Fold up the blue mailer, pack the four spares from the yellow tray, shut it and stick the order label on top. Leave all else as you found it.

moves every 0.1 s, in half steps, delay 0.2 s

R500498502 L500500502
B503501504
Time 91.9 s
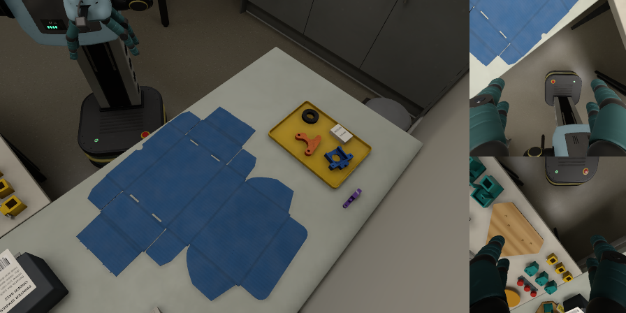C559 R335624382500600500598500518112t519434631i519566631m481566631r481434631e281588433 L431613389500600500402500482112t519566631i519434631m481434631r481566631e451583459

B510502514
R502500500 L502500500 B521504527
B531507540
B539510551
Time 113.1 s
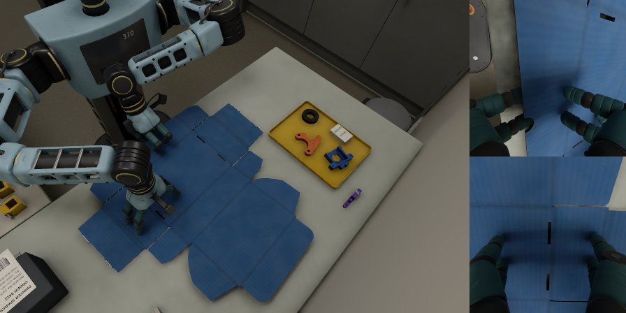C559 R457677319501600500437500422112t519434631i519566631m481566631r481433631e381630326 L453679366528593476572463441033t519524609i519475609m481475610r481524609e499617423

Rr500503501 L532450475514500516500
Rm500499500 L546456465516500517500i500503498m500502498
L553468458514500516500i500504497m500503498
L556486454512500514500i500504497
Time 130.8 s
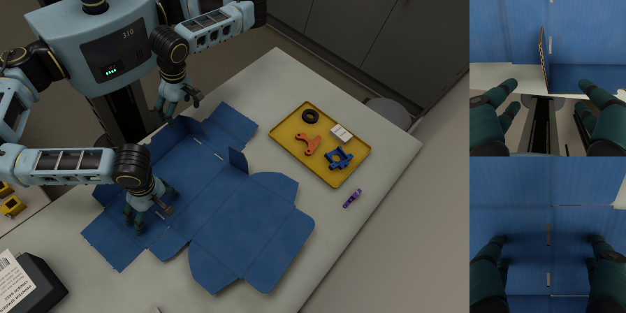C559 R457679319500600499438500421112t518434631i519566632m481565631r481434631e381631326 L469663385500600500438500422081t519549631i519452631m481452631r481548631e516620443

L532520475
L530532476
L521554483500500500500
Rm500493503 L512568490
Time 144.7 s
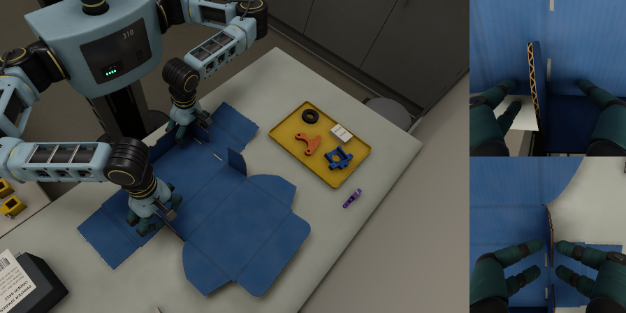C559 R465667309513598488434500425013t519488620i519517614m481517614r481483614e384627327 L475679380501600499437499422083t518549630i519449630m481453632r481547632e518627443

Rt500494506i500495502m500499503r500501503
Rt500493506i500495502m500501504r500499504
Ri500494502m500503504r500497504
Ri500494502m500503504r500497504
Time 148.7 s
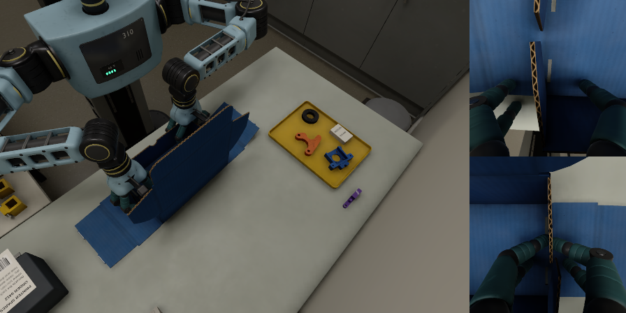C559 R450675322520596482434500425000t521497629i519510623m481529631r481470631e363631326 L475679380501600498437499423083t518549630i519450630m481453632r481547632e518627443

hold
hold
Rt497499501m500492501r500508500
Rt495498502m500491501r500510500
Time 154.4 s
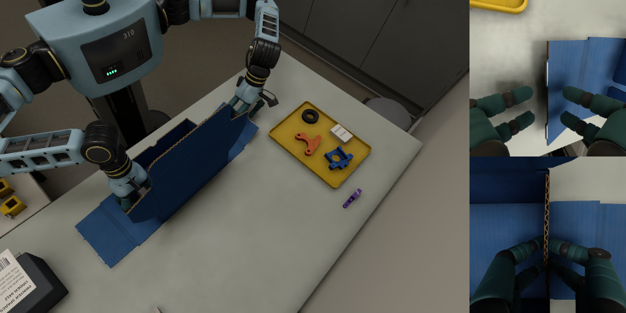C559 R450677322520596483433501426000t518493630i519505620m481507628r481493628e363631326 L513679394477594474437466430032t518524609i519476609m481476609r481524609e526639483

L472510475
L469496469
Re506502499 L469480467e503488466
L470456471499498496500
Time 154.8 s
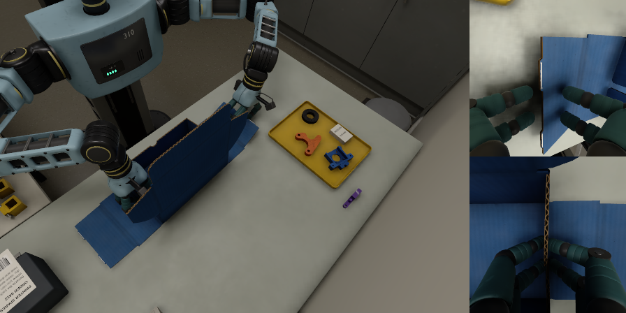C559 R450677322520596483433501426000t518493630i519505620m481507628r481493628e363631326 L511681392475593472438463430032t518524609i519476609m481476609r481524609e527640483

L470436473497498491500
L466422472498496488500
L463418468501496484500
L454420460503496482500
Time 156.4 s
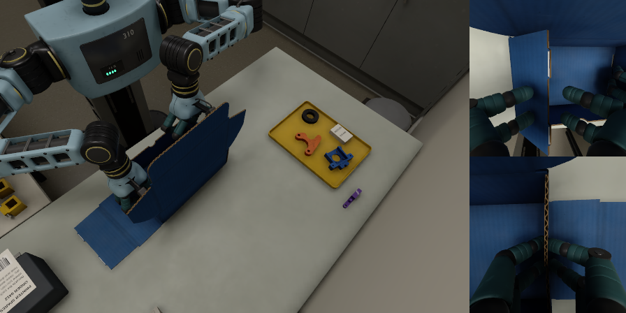C559 R450677322520596483433501426000t518493630i519505620m481507628r481493628e363631326 L479656360505598480434488426032t518524609i519476609m481476609r481524609e512618436

L484552483508500491500
L491550491508500491500
L497544495507500493500
L498530500505500495500
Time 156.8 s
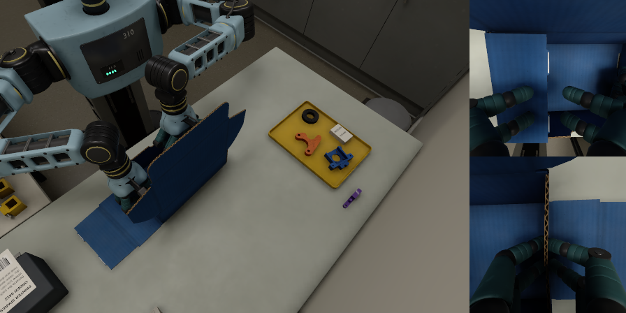C559 R450677322520596483433501426000t518493630i519505620m481507628r481493628e363631326 L475663355510598485434495425032t518524609i519476609m481476608r481524609e506620429

Lm500500501
hold
Lm500499502
hold
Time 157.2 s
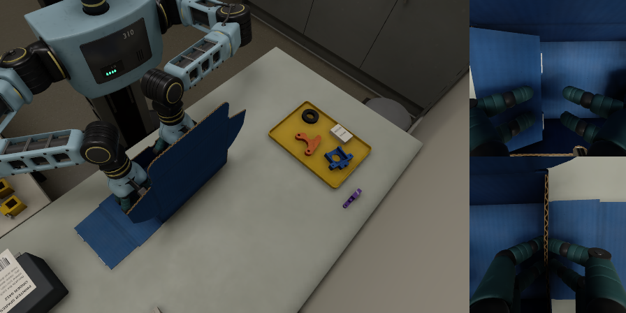C559 R450677322520596483433501426000t518493630i519505620m481507628r481493628e363631326 L474668355513599489434500425032t518524609i519476609m481477608r481524609e505621427

hold
Lm500498502
hold
L503486507498498502500t500510507i500489508m500486509r500511508
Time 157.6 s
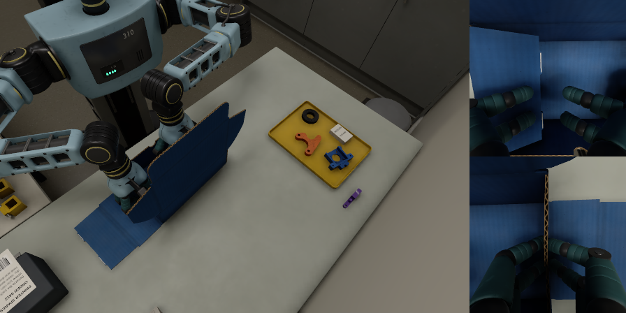C559 R450677322520596483433501426000t518493630i519505620m481507628r481493628e363631326 L474668355513598489434500425032t518524609i519476609m481477609r481524609e505621427

L508460515495496503500t500513510i500487510m500483512r500513510
L520434529491496507500t500510508m500480512
L537414546486498512500t500505504m500484507
L550408565483500516500
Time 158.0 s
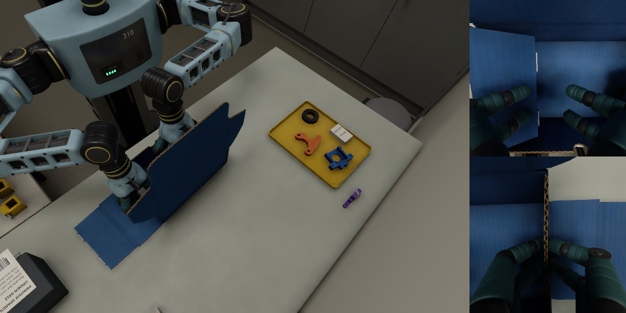C559 R450677322520596483433501425000t518493630i519505620m481507628r481493628e363631326 L474667355513599488434500425040t519529613i519472613m481472613r481528613e506621428

L563412577481500519500
L569428586479500519500m500499500
L575446591476500521500m500502499
L580468596477500519500m500507497
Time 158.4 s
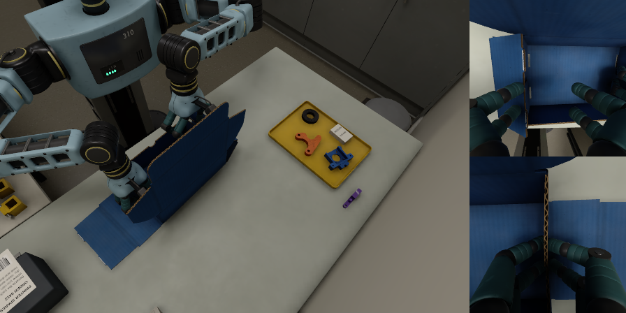C559 R450677322520596483433501425000t518493630i519505620m481507628r481493628e363631326 L480654362507598481435490425057t519536619i519463619m481455622r481537619e514618440

L585486603479500519500m500508497
L585506603481500519500
L580528598481500519500
L561554575483500516500m500502499e505552632
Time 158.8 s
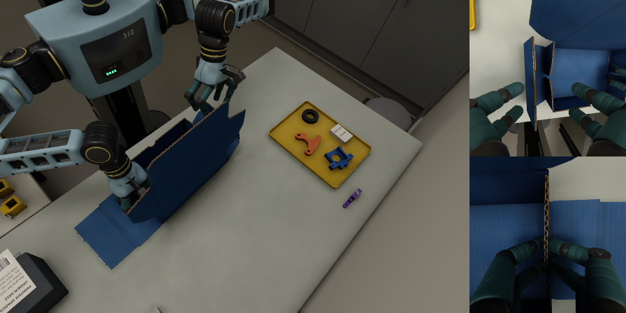C559 R450677322520596483433501426000t518493630i519505620m481507628r481493628e363631326 L493646378495594467437471428057t519537619i519463619m481460621r481537619e524622462

L532580540
L498580500
L469554467
L450522445
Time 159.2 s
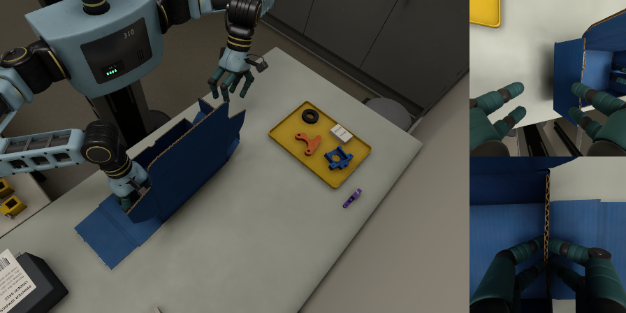C559 R450677322520596483433501426000t518493630i519505620m481507628r481493628e363631326 L504653391487590457440459431057t519537619i519463619m481463619r481537619e526631483

L441500436
L440494432
L440498432
L440508434
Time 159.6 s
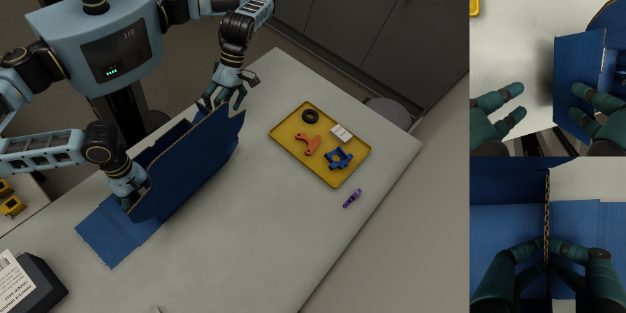C559 R450677322520596483433501426000t518493630i519505620m481507628r481493628e363631326 L499659385486590458441458431057t519537619i519463619m481463619r481537619e527632477

L443520436
L450528443
L457534453e490502450
L467536464
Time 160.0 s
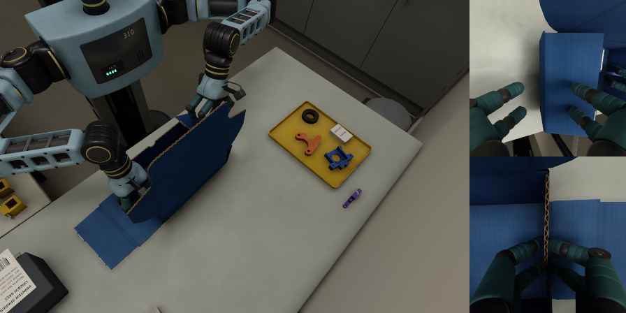C559 R450677322520596482433501426000t518493630i519505620m481507628r481493628e363631326 L489660373486590458441459431057t519537619i519463619m481463619r481536619e526631464

L477534476503500496500
L486528486505500495500
hold
hold
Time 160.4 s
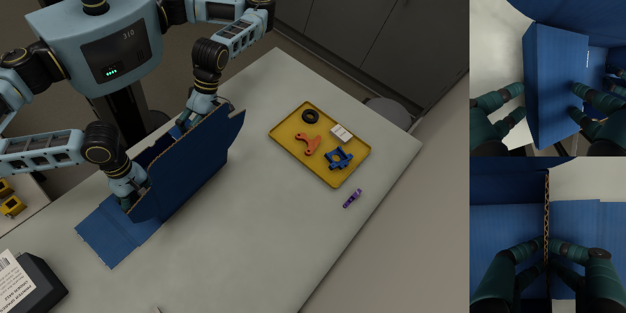C559 R450677322520596482433501426000t518493630i519505620m481507628r481493628e363631326 L483666366487590458441459431057t519537619i519463619m481463619r481536619e524631456

hold
hold
L502510500503498492500t500492493i500508493m500508493
L504520501506496485500t500488490i500512490m500512490
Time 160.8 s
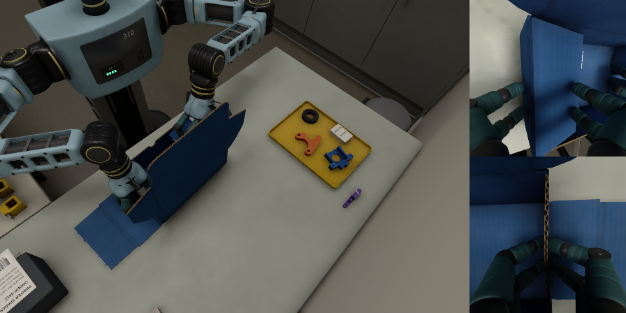C559 R450677322520596483433501426000t518493630i519505620m481507628r481493628e363632326 L482668366488591460440461430057t519537619i519463619m481463619r481537619e524631454

L508526499512496478500i500511491m500511491
L511528498513496472500t500501502i500501501m500501501r500495499
L511530496515496470500t500503504i500500504m500501503r500492498
L511530496515496468500t500499501i500503500m500504499r500488494
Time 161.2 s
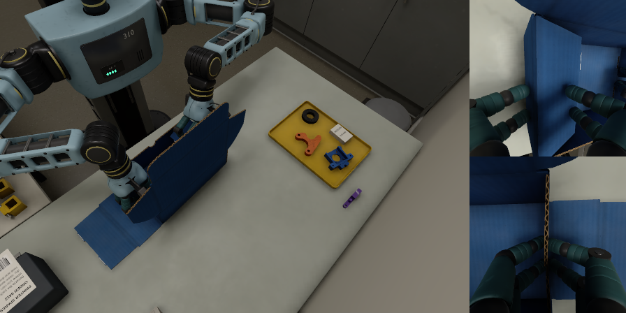C559 R450677322520596482433501426000t518493630i519505620m481507628r481493628e363632326 L483670366494592462439467428037t519526611i519473611m481472612r481537619e523631452

L511526496515498470500t500494496i500506496m500507496r500488492
L513524496513498472500
L511522496510498475500i500504497m500504497r500494496
L513518496508498475500i500503498m500504498r500495498
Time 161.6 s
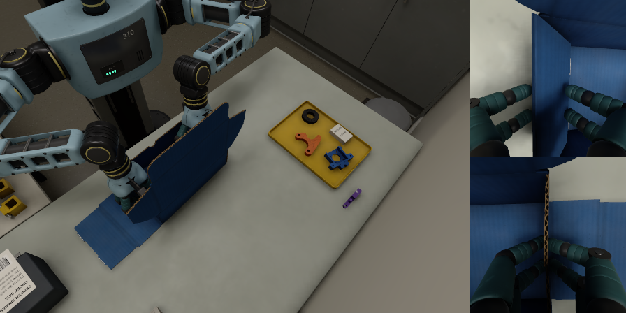C559 R450677322520596483433501426000t518493630i519505620m481507628r481493628e363632326 L485675365510595470436483425035t519526612i519475612m481475612r481528614e520628446

L518516499502498476500t500501499i500499499m500499499r500499498
L524512504498500475500t500501499i500498499
L519508505497500481500r500501498
L514504504i500499500
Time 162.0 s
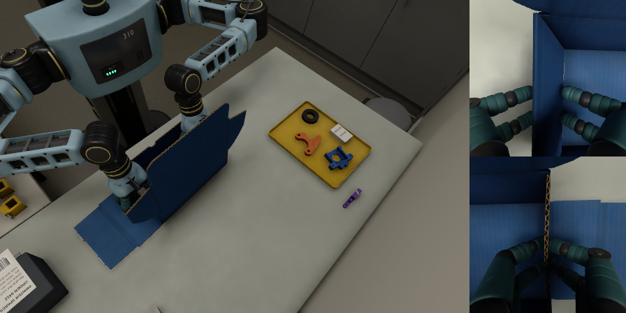C559 R450677322520596483433501426000t518493630i519505620m481507628r481493628e363632326 L488678365524594475435496424028t519523610i519478609m481478609r481523610e518627442

hold
hold
hold
L506502499498502502500t500495500i500505500m500505500r500500501
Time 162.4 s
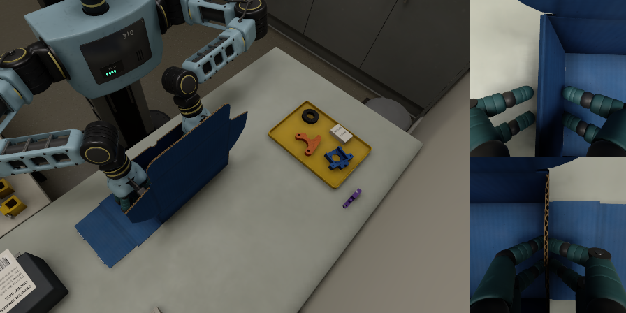C559 R450677322520596483433501426000t518493630i519505620m481507628r481493628e363632326 L490678365531591474435500424031t519524609i519476609m481476609r481524608e517626442

L511502498495506505500
Lt500495500i500505500m500505500
L508504499495504503500t500501500i500505500m500505500
Lt500501500i500505500m500505500
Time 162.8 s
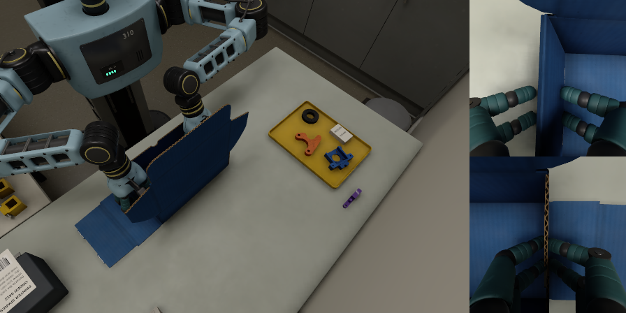C559 R450677322520596483433501426000t518493630i519505620m481507628r481493628e363632326 L491678364529591472434498425024t519520609i519480609m481480609r481524608e518626442

Li500505500m500505500
Li500505500m500505500
L502504502i500503500m500499500
Lt500495497i500505496m500506496r500492497
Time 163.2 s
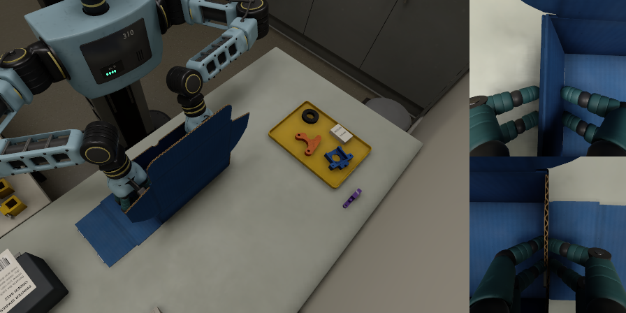C559 R450677322520596483433501426000t518493630i519505620m481507628r481493628e363632326 L491678364528591470433497426020t519521609i519485609m481484609r481525609e519627444

L500506500t500491494i500510491m500511491r500486492
L500508500502500498500t500488492i500515487m500516487r500481488
Lt500491494i500513490m500514489r500484490
L498508500503500496500m500513491r500486492
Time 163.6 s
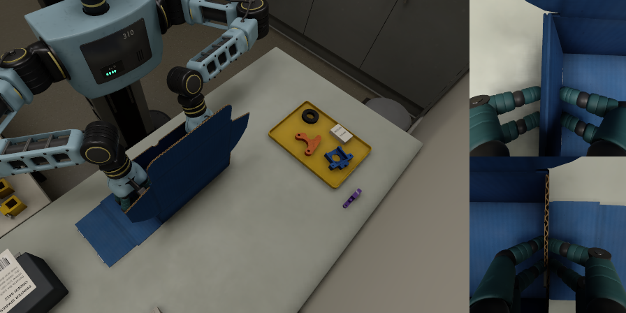C559 R450677322520596483433501426000t518493630i519505620m481507628r481493628e363632326 L492679364528591471433497426016t519519608i519487608m481486608r481522608e519627444

L498510500503500496500i500511492r500488492
L496510499505502495500t500494496
L496512497505502493500
L496514497506502491500
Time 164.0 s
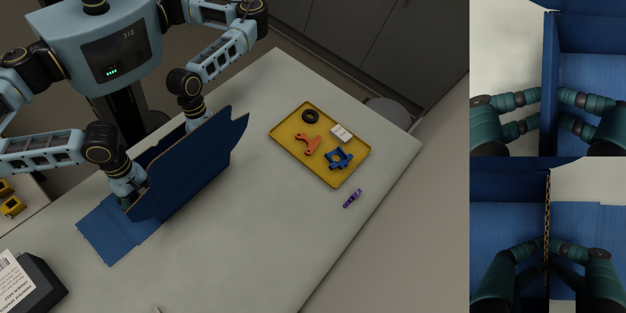C559 R450677322520596482433501426000t518493630i519505620m481507628r481493628e363632326 L492679365530592474434500425010t519516607i519489606m481488607r481518607e518627443

L494514497506502491500m500511492
L495516495508502491500
L493518495508502491500t500495496
L493518495506502491500
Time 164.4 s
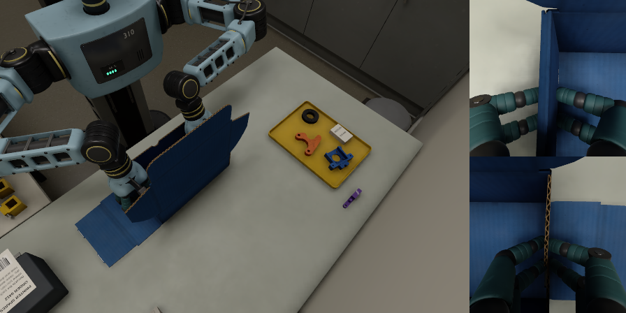C559 R450677322520596482433500426000t518493630i519505620m481507628r481493628e363632326 L492680365533592478434506425009t519515606i519490606m481490606r481516607e517626440

L494520497504502490500
L494520497
L495522495
Lr500492494
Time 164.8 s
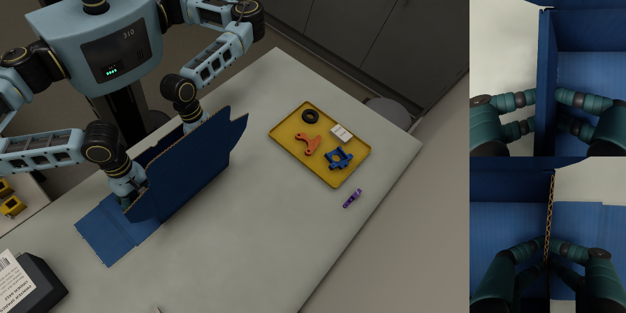C559 R450677323520596482433500426000t519493630i519505620m481507628r481493628e363632326 L492680365536591481434511426007t519514606i519490605m481491605r481515606e515626438

Lr500493494
hold
hold
L495522495496502499500t500499498i500505497m500504497r500497497
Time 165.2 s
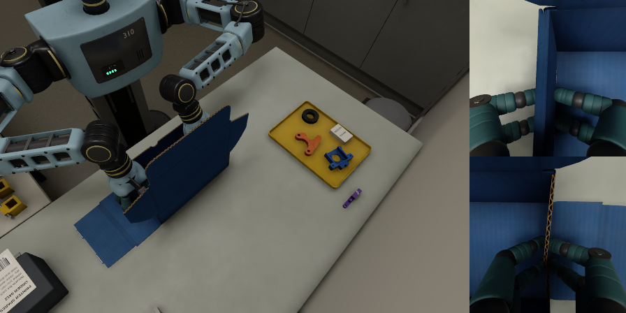C559 R450677323520596482433500426000t519493630i519505620m481507628r481493628e363632326 L492680365537591482434512426006t519513606i519490604m481491605r481514605e515626437

L494522497492502501500t500501500i500500501m500500501r500500501
L494524497489502504500t500502500i500498500m500498500r500502500
L496524497489502504500t500504500i500496500m500497500r500504500
L498526498489502504500t500506501i500493501m500493501r500507501
L500526500t500505501i500492502m500492501r500508502
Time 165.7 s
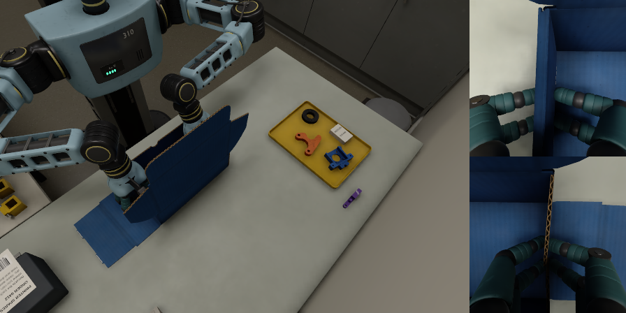C559 R450677322520596482433501426000t519493630i519505620m481507628r481493628e363632326 L492680365535592480434509426010t519514606i519488605m481488606r481514606e515626438

Lt500503501i500492503m500491502r500508503
L504520503492502497500t500502502i500494504m500493503r500503503
L506510503490500498500i500498502m500498502r500499501
L506498503488500502500r500498501
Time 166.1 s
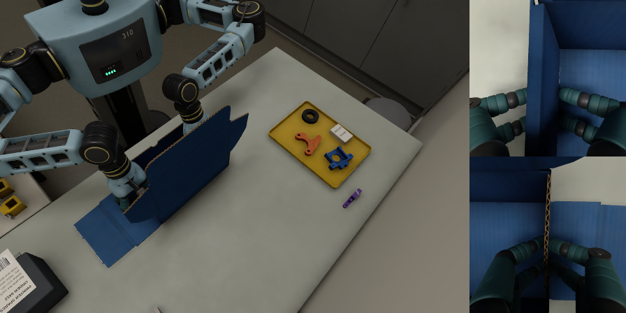C559 R449677322520596483433501426000t519493630i519505620m481507628r481493628e363632326 L491681364531593478433505426024t519520607i519480607m481480607r481522607e516627439

L504490501i500501500r500498501
L500484498490502500500
L499484496
L497486495r500498500
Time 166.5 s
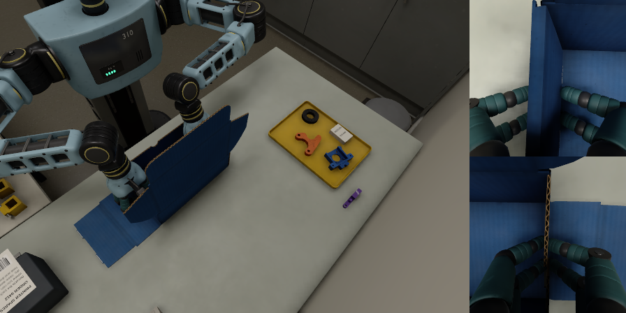C559 R450677322520596483433501426000t519493630i519505620m481507628r481493628e363632326 L491681364530592477434503425027t519521609i519478609m481478609r481522609e517627440

hold
hold
hold
hold
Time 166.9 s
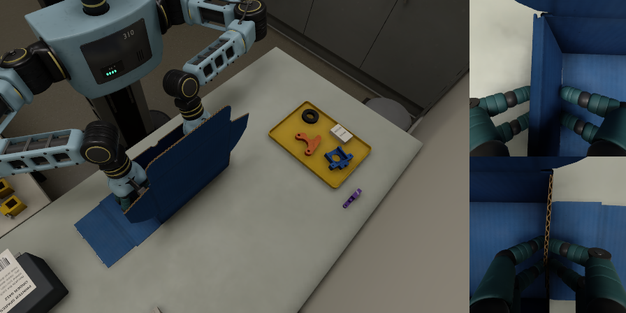C559 R450677322520596483433501426000t519493630i519505620m481507628r481493628e363632326 L491679363530592474434501425027t519521609i519478609m481478609r481522610e517626441

hold
Lr500498499
L500500502
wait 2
L509500506498502502500t500495500i500505500m500505500r500499499
L515500506495504505500
L515502506495504505500t500495500i500505500m500505500
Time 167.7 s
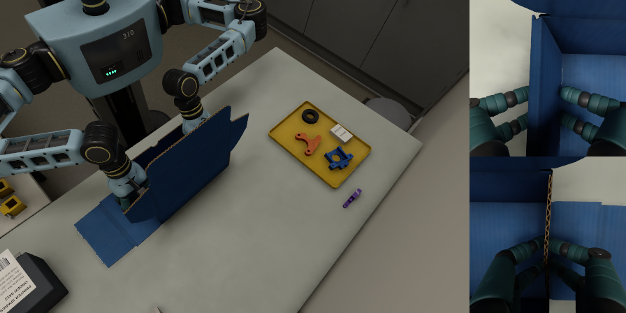C559 R450677322520596483433501426000t519493630i519505620m481507628r481493628e363632326 L490679363530591473433500425026t519521609i519478609m481478609r481521610e517626441

Lt500499500i500505500m500505500
L504502503498502502500i500505500m500505500
Lt500501499i500505500m500505500
L500502502i500505500m500505500
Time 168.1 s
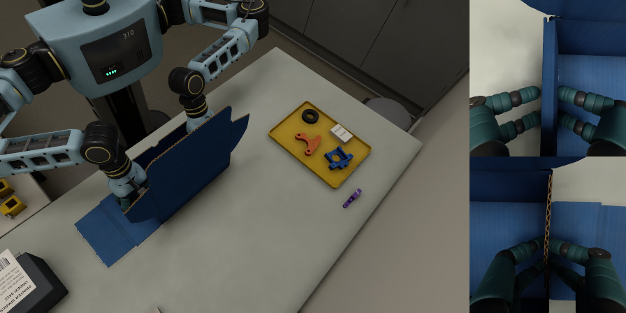C559 R450677322520596483433501426000t519493630i519505620m481507628r481493628e363632326 L492679364528591471432497427017t519517610i519484609m481484609r481521609e519627444

Li500505500m500502500
L500504502502500498500t500498499i500502499m500502499r500497499
L500506500t500493496i500507494m500508494r500490494
L498508500505500497500t500489493i500512489m500513489r500485490
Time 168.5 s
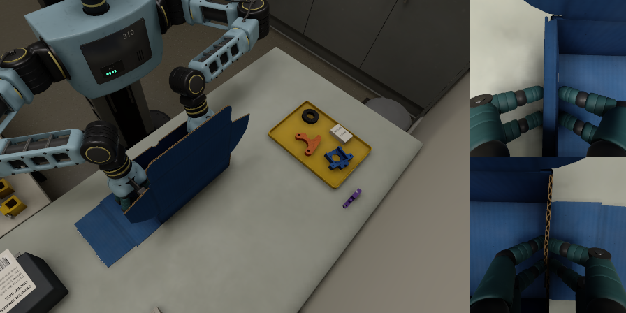C559 R450677322520596483433501426000t519493630i519505620m481507628r481493628e363632326 L493679364528591470432497427013t519518609i519489609m481488609r481521609e519627444

L498510500505500495500t500490493i500513489m500514489r500486490
L498508500505500493500t500492495i500512492m500512492r500489493
L496510497507500493500t500492496i500511493m500511493r500490494
L496512497508500491500
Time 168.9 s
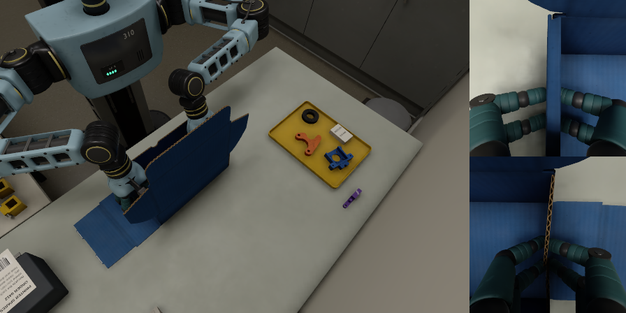C559 R450677322520596482433501426000t519493630i519505620m481507628r481493628e363632326 L493680364529591472432500427003t519513606i519493605m481493605r481513604e519627443

L496516497510498489500
L496518497510498487500t500493496
L494522497510498487500
L495524495510498487500
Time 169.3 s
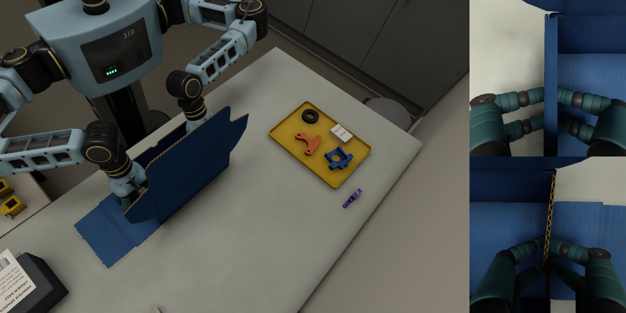C559 R450677322520596482433500426000t519493630i519505620m481507628r481493628e363632326 L493680364532592475431504427003t519512606i519493606m481494606r481513605e518627442

L495524495
L495526495508498489500
hold
hold
